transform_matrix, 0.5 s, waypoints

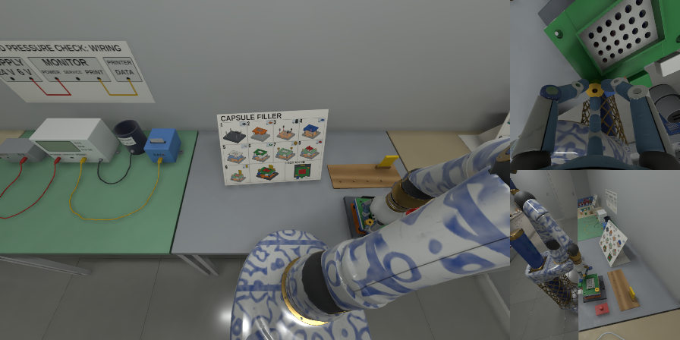R 251 -235 104, 0 0 -100, -91 -41 0, 20, tips 0 -19 147, 16 10 146, -15 9 146. Base. Head 0 55. Camera 12 151 751, 57 0 -82, 0 -100 0
matrix: 0.414 -0.910 0.004 0.251 -0.910 -0.414 0.002 -0.235 0.000 -0.004 -1.000 0.104; gripper: 0.020; thumb: 0.000 -0.019 0.147; index: 0.016 0.010 0.146; middle: -0.015 0.009 0.146
base: 0.000 0.000 0.000
head: -0.002 0.960

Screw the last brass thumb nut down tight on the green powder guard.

matrix: -0.387 -0.922 0.003 0.251 -0.922 0.387 -0.006 -0.236 0.004 -0.005 -1.000 0.106; gripper: 0.005; thumb: 0.000 0.002 0.136; index: -0.004 -0.004 0.133; middle: 0.005 -0.007 0.132
